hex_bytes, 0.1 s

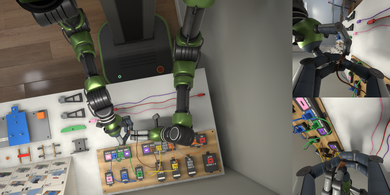R -66 1289 -51, 49 82 -30, 8 30 95, 3, tips 0 -10 128, 12 8 129, -12 13 131. L -61 1273 -57, -97 26 -2, 26 97 3, 0, tips 0 8 129, 12 -9 131, -12 3 128. Base. Camera 1401, 0 100 8, 100 0 0

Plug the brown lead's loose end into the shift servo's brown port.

800800800800800800FFF800800800800800800800800800800800800800800800FFF80082880F80078F8678007F180E800800800
